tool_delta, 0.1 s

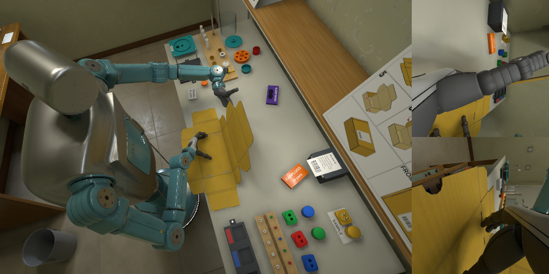R -121 980 450, 66 73 18, -22 -4 97, 96, tips 14 -14 122, 22 105 124, 4 106 125. L -32 835 552, -25 -27 -93, -59 -72 37, 96, tips 116 -11 66, 23 -120 117, 6 -123 122. Base. Camera 993, -11 88 45, 99 13 0

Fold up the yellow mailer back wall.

R512496507501502499494t515511503i505486503m500500500 L456506511501460523499t501500500i500500500m498502501 B500500500
